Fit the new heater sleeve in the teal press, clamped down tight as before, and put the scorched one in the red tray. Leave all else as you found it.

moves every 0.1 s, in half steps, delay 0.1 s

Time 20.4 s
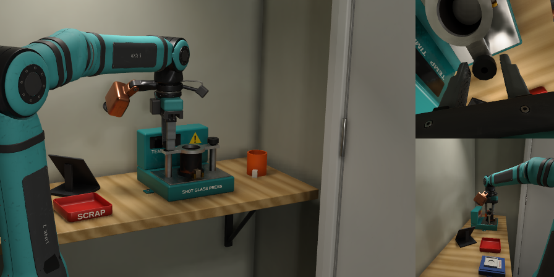C514 R479617671500600500519500402039

R500498498500630500500
R498498498500630500500
R498498498502630500500
R498498498502630500500
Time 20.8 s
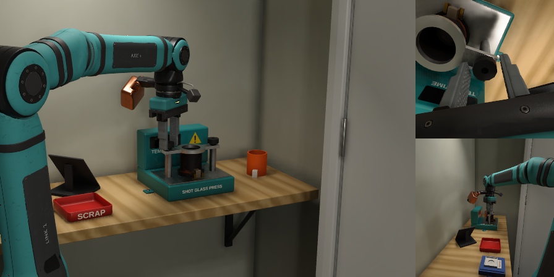C514 R479617671500600499444500417039

R498498498502630500500
R500498498500630500500
R500498500500632500500
R500498500500632500500
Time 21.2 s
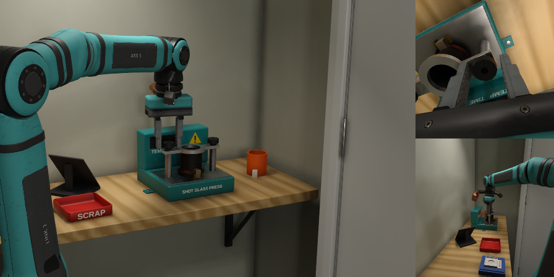C514 R479617671500600500402500480039

R498498498500630500500
R498498498500630500500
R498498498500630500500
R498498498500630500500
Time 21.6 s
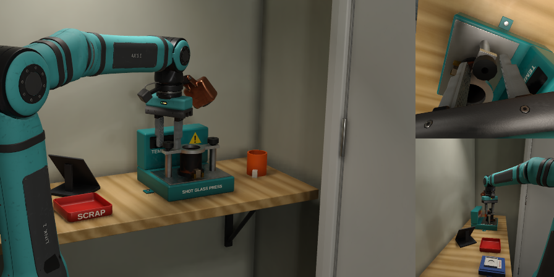C514 R479617671500600500417500555039

R498498498500630500500
R500498498498630500500
R500498498498632500500
R500498500498632500500
